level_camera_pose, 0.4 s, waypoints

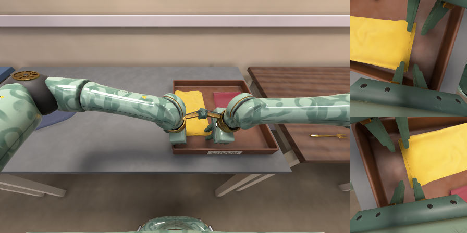R 129 456 270, -24 94 24, 1 -24 97, 22. L 33 456 269, 24 94 24, 0 24 -97, 22. Base. Head 0 52. Camera 486, 0 79 62, 100 0 0
R532614317476594524501476597022 L508614317524594524500524403022 B500500500 E500500

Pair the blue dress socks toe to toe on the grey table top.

R533598315477596513501487599022 L507598315524596513500513401022 E501501
